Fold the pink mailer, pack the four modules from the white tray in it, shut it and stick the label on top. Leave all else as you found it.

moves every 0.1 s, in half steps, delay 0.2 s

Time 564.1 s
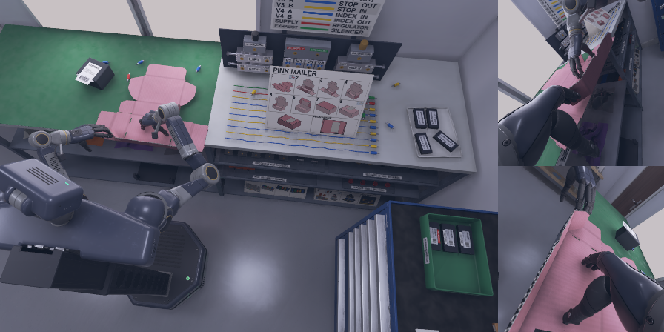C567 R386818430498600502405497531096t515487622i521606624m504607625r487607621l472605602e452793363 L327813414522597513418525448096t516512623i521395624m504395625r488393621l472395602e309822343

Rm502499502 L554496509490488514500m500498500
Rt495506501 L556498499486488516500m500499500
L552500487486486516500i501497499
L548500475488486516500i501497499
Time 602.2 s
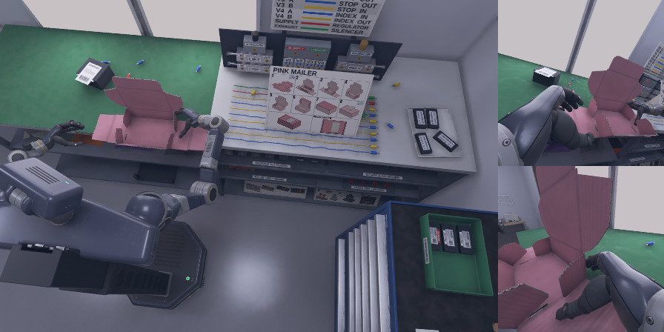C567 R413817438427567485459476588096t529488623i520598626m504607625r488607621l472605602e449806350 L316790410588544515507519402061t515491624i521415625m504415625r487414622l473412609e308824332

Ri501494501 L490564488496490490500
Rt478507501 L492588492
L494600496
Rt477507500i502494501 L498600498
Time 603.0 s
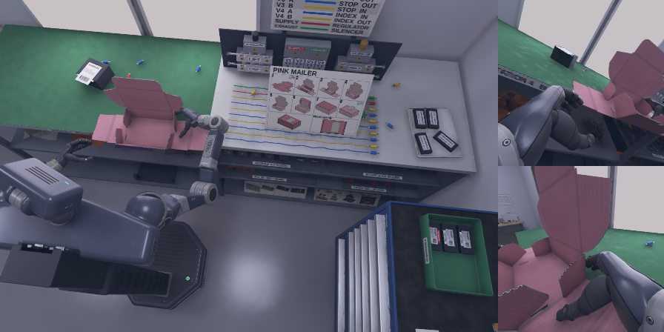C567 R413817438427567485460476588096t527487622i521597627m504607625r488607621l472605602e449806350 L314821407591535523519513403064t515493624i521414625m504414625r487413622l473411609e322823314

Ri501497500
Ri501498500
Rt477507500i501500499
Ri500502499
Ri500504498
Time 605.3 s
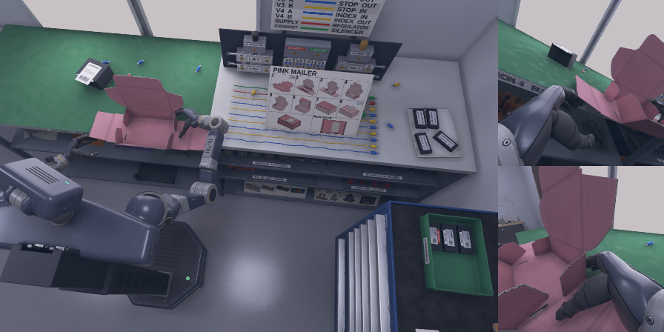C567 R413817438427567485460475588096t530488622i521606624m504607625r488607621l472605602e449806350 L318819414590536524520513403065t515493624i521413625m504413625r487412622l473411609e320823315

L518452504510508516500i500496500m500497500
L524456500512512516500i500496500
L530458495514514516500t500503500i500495500m500496500r500497500l500497499
L532458495518514516500t500503500
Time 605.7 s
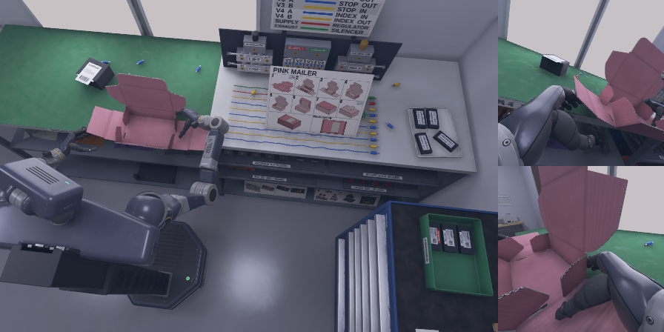C567 R413817438427567486460475588096t530488622i521605624m504607625r488607621l472605602e449807350 L321809415587543522515520403069t515495624i521410625m504411625r487410622l473408608e317824318

L534464493520514516500t500505500i501494500m500495500r500495500l500496498
L538470491522516518500i501496500m500497500r500497500l500498499
Ri501504498 L542476491526516517500t500506500i501492499m500494500r500494500l499495498
L544482491528516517500t500503500i501496500m500497500r500497500l499496498
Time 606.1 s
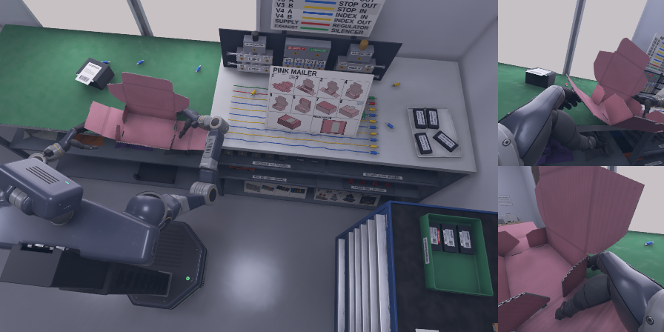C567 R413817438427567486460475588096t530488622i521604625m504607625r488607621l472605602e449807350 L327801414584551520502533406077t515499624i520405625m504407625r487407622l473406607e315824321

Ri501505498 L548488493526516517500t500505500i502494499m500495500r500495500l499494497
L550492493526516517500
L550496495526514519500i502499500l500498499
L550500497526512519500i501501501l500499500
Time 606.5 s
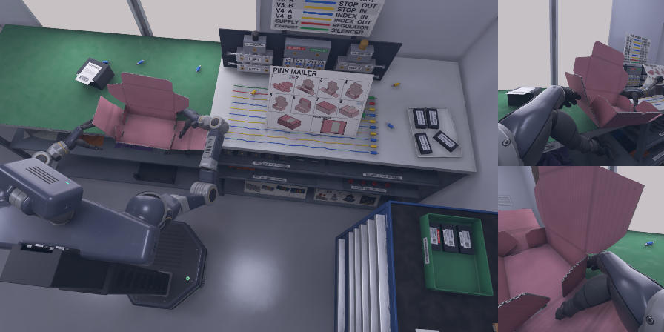C567 R413817438427567485460475588096t530488622i521605624m504607625r488607621l472605602e449806350 L336797412579558521485550415090t515504624i520396625m504402625r487402622l472402606e315824321

L548504497522504522500i501503501
L546506497520496522500i501504501
L540508499516488522500i501504501
L538512499512482524500i501504501
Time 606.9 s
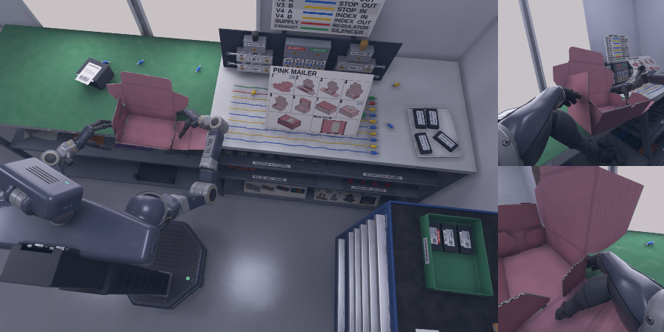C567 R413817438427567485459476588096t530488622i521606624m504607625r488607621l472605602e449806350 L347797412571565527471562427094t515507624i521395625m503400625r487399622l472399604e315824319

L538514503509480526500i502505501
L538512509505480528500i503504501m501500500
Ri501502499 L534510521497484532500i503504501
Ri501501499 L525504530491486534500i503503501
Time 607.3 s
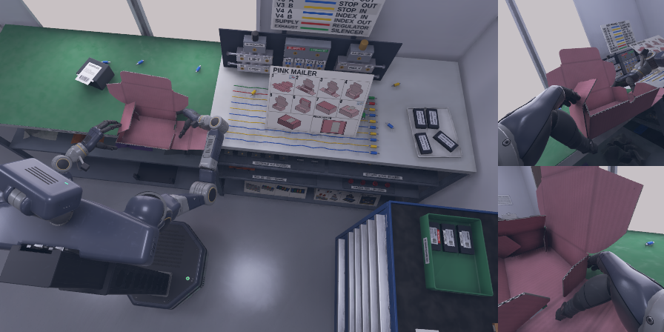C567 R413817438427567485460476588096t529488622i521607624m504607625r488607621l472605602e449806350 L353798413555572543469565430093t515507624i519398625m503399625r487399622l472400604e316823311

L517504536489490534500
L515506538487494532500i501500501
L515512532483496530500e482488606
L512518524481498526500i499499500e486484592
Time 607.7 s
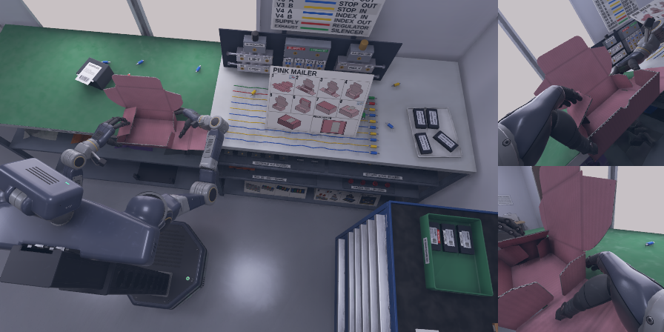C567 R413817438427567485459476588096t530488622i521606624m504607625r488607621l472605602e449806350 L358800418532584544462553424092t515508624i523402626m504399625r487399622l472400604e311824324

L506524516489498530500t501496501
Ri501502499 L504526506499498534500
L496524500503506532500t500495501i499497498
L490520498501516526500t499495501i499496497
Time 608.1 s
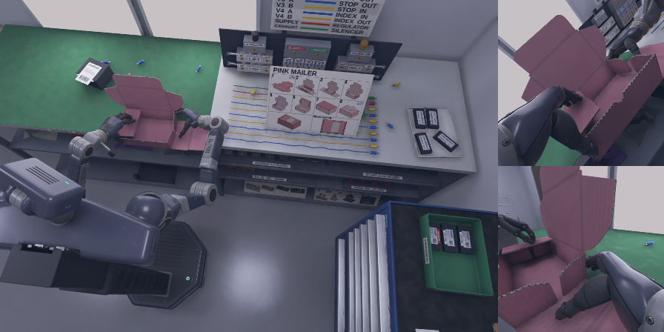C567 R413817438427567485460475588096t530488622i521606624m504607625r488607621l472605602e449806350 L360804423511593534454535418093t515509624i522402627m504399625r487399622l472400604e309822343

L490512498500514516500i499495497
Li500497497
Lt497497501i500498499
Ri500503498 Lt496498501i500500501
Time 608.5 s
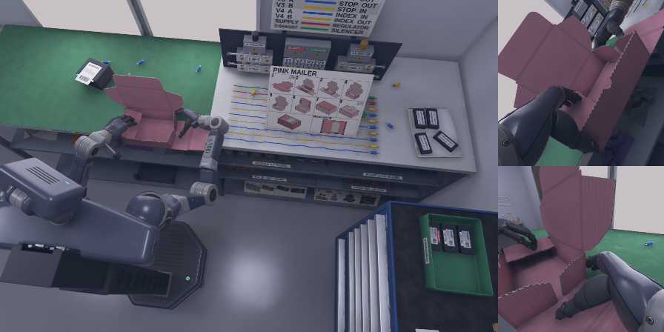C567 R413817438427567485460475588096t530488622i521606624m504607625r488607621l472605602e449806350 L358807423496593536443527423092t517506624i521400625m504398625r487399622l472400604e309821345

Li500501502m500503501
Ri501504498 L494504500496508502500t496498500i500502501
Ri501504498 L488508500494520506500t496497500
L482510500492530508500t498497501i500503501r500505500l500504502
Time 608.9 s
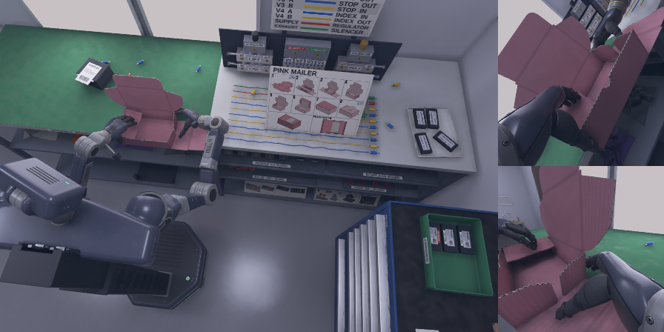C567 R413817438427567485460475588096t530488622i521606624m504607625r488607621l472605602e449806350 L358807423495593536442527423093t517507625i521398625m504398625r487399622l472400604e309821345

L478508500490536506500t499491502i500505501m501504500
Ri501505497 L478506506488536502500t500488503i500507502m501505501
L482508514486534500500m500505500
L484508520484534498500t500497500i500502500m500503500
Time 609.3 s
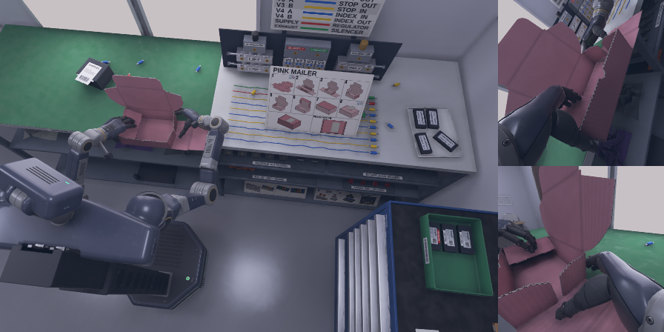C567 R413817438427567485460475588096t530488622i521606624m504607625r488607621l472605602e449806350 L355808423497595532427520435089t515504625i521401626m504397625r487402621l472402606e306820347

L484508522484534498500t500503500i500499500m500501500
L486508522484534500500
L492508518482534500500t500502499i500500499l500501501
L498506514482532502500m500501500
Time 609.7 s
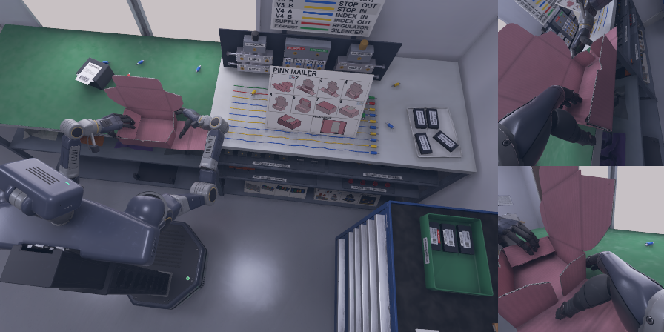C567 R413817438427567485459475588096t530489622i521607624m504607625r488607621l472605602e449806350 L353809426505597523412515454077t515496627i521405627m504402625r488403621l472404606e302816356

L502506512484532504500
L502506510484534504500i500501500m500502500l500501500
L502504510484534504500t500499500m500502500l500501501
L498504510488534506500i500502500m500502500
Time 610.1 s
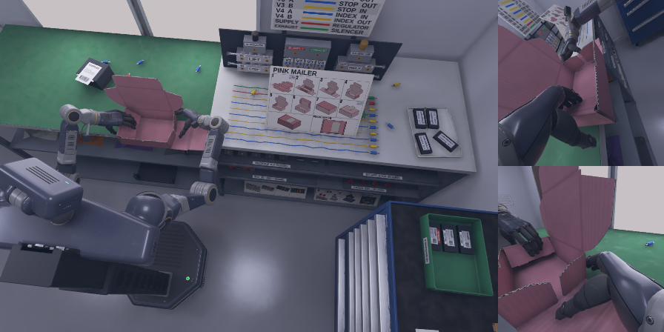C567 R413817438427567485459475588096t530488622i521607624m504607625r488607621l472605602e449806350 L352811429507599510403509476079t515498626i521405626m504402625r487403621l472405607e300810366

Ri501505497 L492506510494534506500t500498500m500502500l500501501
L490506508498530502500r500501500
L494506506498520498500i500503501m500502500
Ri500501499 L498508502500510496500t500499500m500502500l500501500
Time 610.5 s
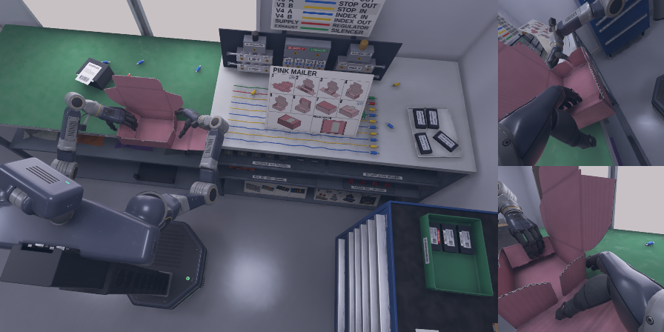C567 R413817438427567485459475588096t530488622i521608623m504607625r488607621l472605602e449806350 L352812431504600500400504502078t515497626i521405626m504403625r487404622l472406607e300802375

Ri499499500 L500508502500508496500m500502500r500501500
Ri499498500 L500508502500508496500i500503500
L500508502500506496500
L500508500500506498500r500501500l499497499
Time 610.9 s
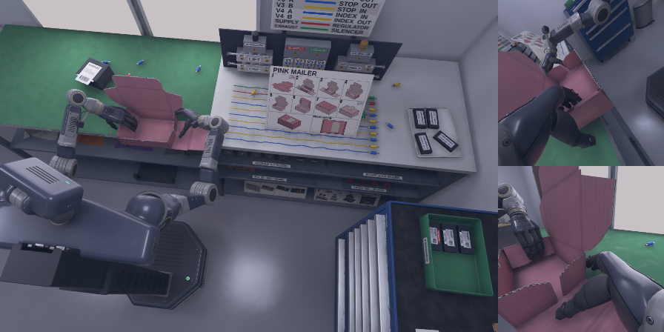C567 R413817438427567485459475588096t530488622i521606624m504607625r488607621l472605602e449806350 L351813432507600499401507513075t515496626i520406626m504405625r487405622l473410609e300801377

L500504500t500499500i500503500m500501500l499498499
L500502500500500500500r500501500
Ri501502499 Lr500501500
Lt500499499m500501500r500501500
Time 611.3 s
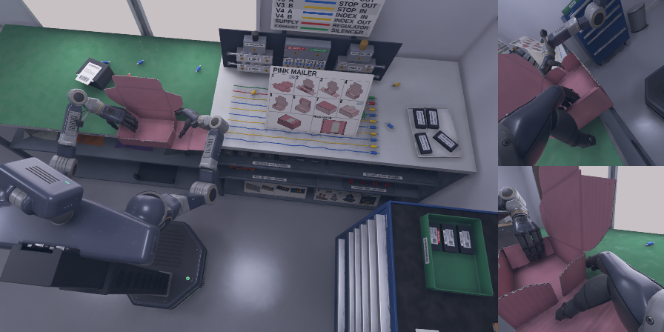C567 R413817438427567485459475588096t530488622i520605625m504607625r488607621l472605602e449806350 L352814432509600498402509517074t515495626i520407626m504406625r487406621l473410609e300800378

Lr500501500l499497499
Lt500499499i500503500m500501500r500501500
Lt500497500i500505500m500503500r500501500l499499500
Ri501503499 Li500506500m500504500r500501500l499500500
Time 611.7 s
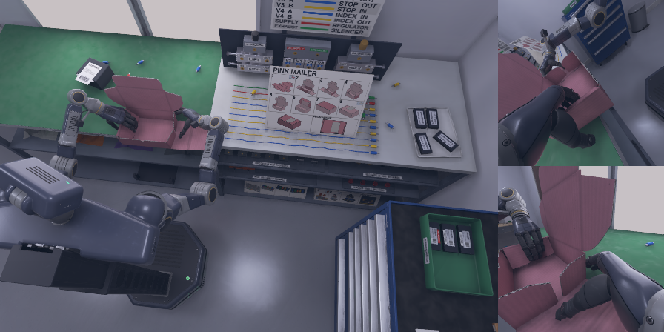C567 R413817438427567485459475588096t530488622i521605625m504607625r488607621l472605602e449806350 L352814432509600499402509516071t515494625i520407626m504407625r487407621l473412609e300801377

Lt500496500i500506500m500504500r500501500l499501500
L498500500500500496500i500506500m500503500r500501500l500502500
L496500500498500484500t500497500m500503500r500501500l500502500
L494500500496500476500t500497500i500506501m500504500r500501500l500503500
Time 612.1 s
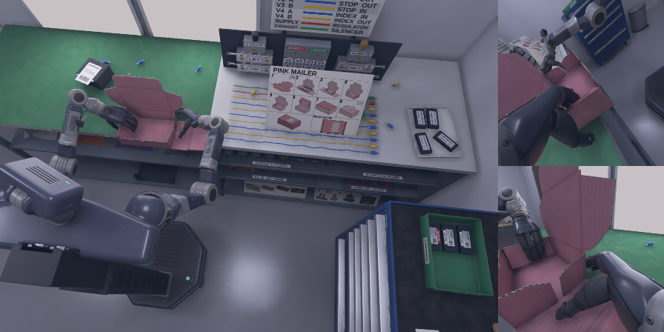C567 R413817438427567485459475588096t530489622i521606624m504607625r488607621l472605602e449806350 L352814432509600499402509517065t515490625i521410625m504410625r487408621l472413610e300801377

L494500500495500472500t500497499i500507500r500501500l500503500
L494500500496500476500t500497500m500504500r500501500
Lt500496500i500507500m500504500r500501500l500502500
L498500500t500494500i500508500m500505500r500502500l500503500
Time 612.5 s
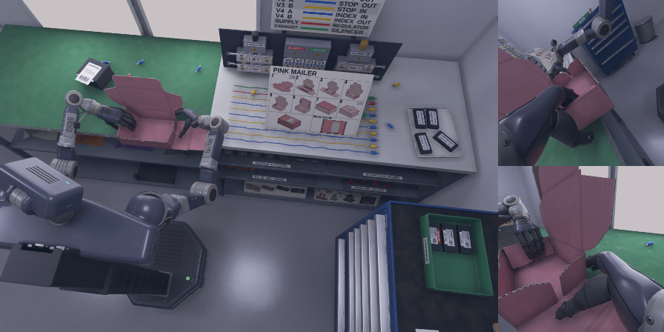C567 R413817438427567485459476588096t530489622i521607624m504607625r488607621l472605602e449806350 L352814432526596495405526516058t516487625i520414626m504413625r487409621l473416610e300803375

Lt500493499i500509500m500505499l500503500
Ri500500499 Lt500492498i500510499m500506499r500502500l500504500
Lt500493498i500509499m500505499r500502500l500503500
L494494500502494510500t500499500i500505500m500503500r500502500l500501500
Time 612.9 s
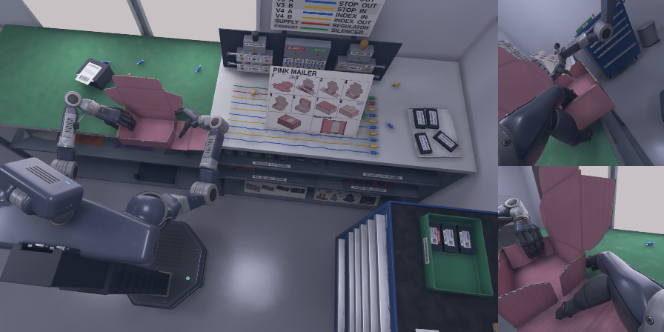C567 R413817438427567485459476588096t530489622i521607624m504607625r488607621l472605602e449806350 L352814432529596495406529516047t516480624i521418626m504418625r487411621l473420610e300803374

L490488500504490520500t499508501i500499500m500499500r500504500l500496500
L490490500505494526500t499513501i500496500m500496500r500504500l500494500
L492498500503500528500m500497500l500494500
L496500500502502520500i500499500m500499500
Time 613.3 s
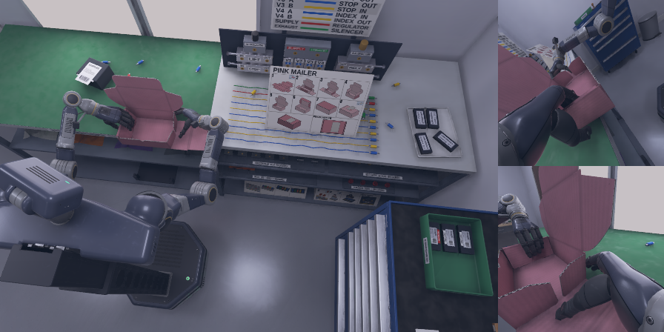C567 R413817438427567485459475588096t530488622i521605624m504607625r488607621l472605602e449806350 L350813432520598498403520512046t515480624i521419626m504419625r488414621l473419610e299803375

Lt500495500m500500501r500504500l500503500
Ri501503498 L504504498500502502500t500487500r500512500l500510500
L508506498500504500500i500501500r500512500l500510500
Ri501504498 L508504500500504500500t500489500r500499500l500509499
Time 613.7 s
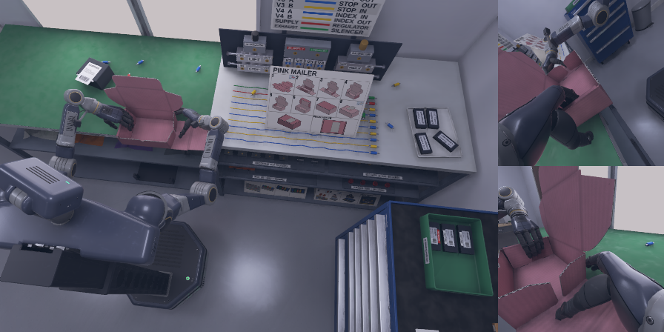C567 R413817438427567485459475588096t530488622i521605624m504607625r488607621l472605602e449806350 L349813432509600499401509513055t515486624i521416625m504416625r488417621l473417610e299801377

L506504500t500498500m500500499r500495500l500503500
L506504498500502500500t500499500i500499500l500504500
Ri500504497 L504504498500502500500t500498500l499500500
Lt500498500
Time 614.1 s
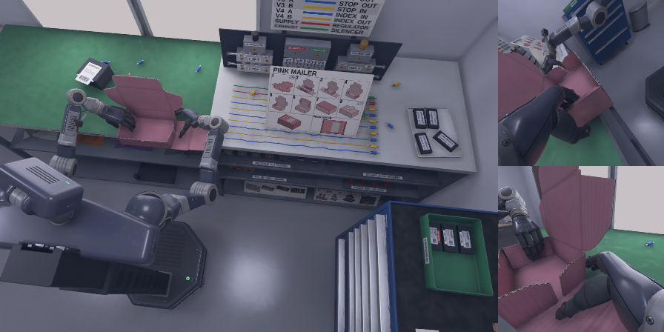C567 R413817438427567485459475588096t530488622i521606624m504607625r488607621l472605602e449806350 L351814432509600499402509516043t515475624i521416625m504416625r487419622l473426609e300801377

Ri500505497 Lt500498500l500499500
L500500500t500498500
Ri501505497
Lt500498500
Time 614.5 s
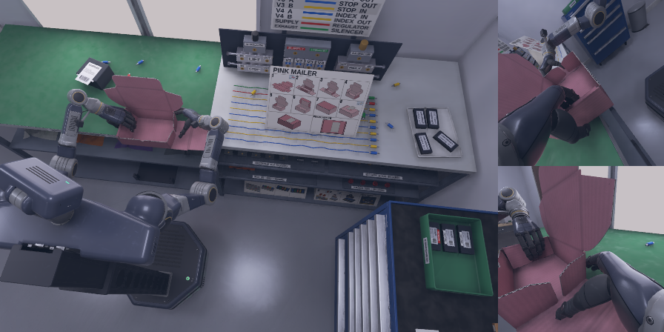C567 R413817438427567485459475588096t530488622i521607624m504607625r488607621l472605602e449806350 L352814432509600499402509517042t515473624i521415625m504416625r487418622l472425609e300801377

L500500500500500498500t500498500
L498500500498500488500l500499500
L494502500496500478500t500498500e490508490
L494502500495500474500
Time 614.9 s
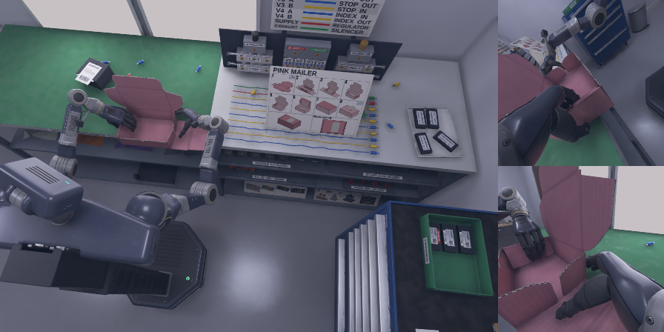C567 R413817438427567485459476588096t530489622i521607623m504607625r488607621l472605602e449806350 L352814432510599498402510517040t515471624i521415625m504416625r487418622l473425609e300801377

L494502500495500474500t500498500
L496500500498500484500l500499500
hold
Lt500501499i500502500l500496500
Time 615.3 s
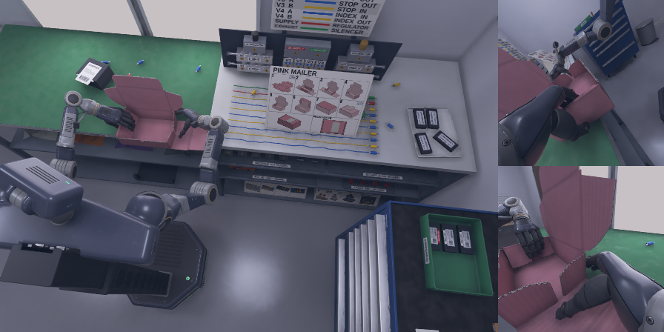C567 R413817438427567485459476588096t530489622i521608623m504607625r488607621l472605602e449806350 L352814432528596495406529516038t515469624i521415625m504416625r487417622l472423609e299803375

Lt501489496i500509500m500504500r500502500l500496500
Lt503475490i500516499m500508499r500504500
L496496500500496504500t502480492i500514498
L494490498502492514500t500500499i500505500m500502500r501500500l500498500
